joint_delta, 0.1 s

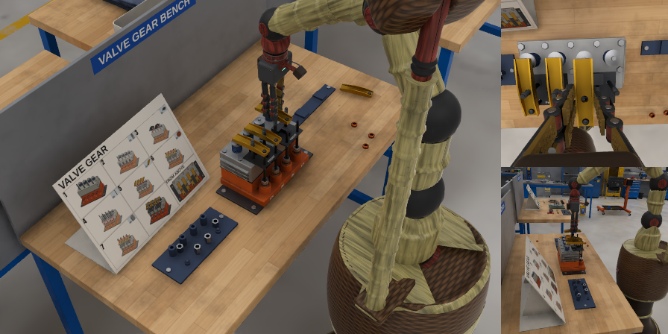R joints 7 1 27 100 0 53 -16, 526 -55 247, 0 1 -100, 16 -99 -1, 26. Torso joints 190. Base. Camera -424 941 1451, 50 -47 -72, -70 -71 -2

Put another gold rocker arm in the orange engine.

R498499502502496494509491 B500500500
